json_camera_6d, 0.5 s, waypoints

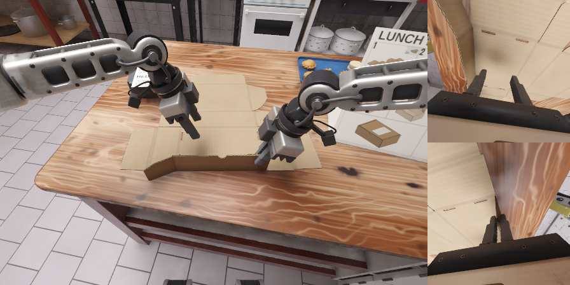R 114 38 494, -31 59 75, -1 78 -62, 8. L -47 -44 513, 35 58 73, 1 -79 62, 53. Base. Head 0 52. Camera 470, 0 -62 -78
{"right": {"position": [0.114, 0.038, 0.494], "rotation": [0.951, 0.200, 0.236, -0.011, 0.783, -0.621], "gripper": 0.008}, "left": {"position": [-0.047, -0.044, 0.513], "rotation": [-0.936, 0.210, 0.283, 0.011, -0.785, 0.619], "gripper": 0.053}, "base": [0.000, 0.000, 0.000], "head": [0.000, 0.901]}

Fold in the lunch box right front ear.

{"right": {"position": [0.115, 0.039, 0.495], "rotation": [0.952, 0.199, 0.234, -0.011, 0.783, -0.623], "gripper": 0.009}, "left": {"position": [-0.109, 0.026, 0.445], "rotation": [-0.945, 0.198, 0.260, 0.008, -0.782, 0.623], "gripper": 0.053}, "base": [0.000, 0.000, 0.000], "head": [-0.001, 0.899]}
